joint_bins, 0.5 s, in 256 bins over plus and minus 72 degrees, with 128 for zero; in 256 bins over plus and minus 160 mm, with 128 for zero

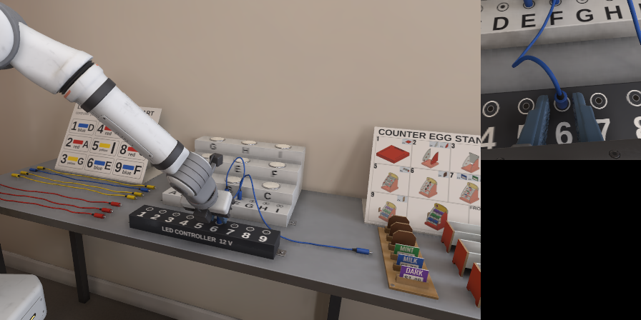R joints -19 22 113 67 35 -105, 558 292 61, 23 63 -74, 94 -34 0, 25. Torso joints 314. Base. Camera 584 -418 427, 4 96 -29, 100 -3 3

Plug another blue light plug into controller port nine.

131 122 129 120 132 135 57 128 128 128 128
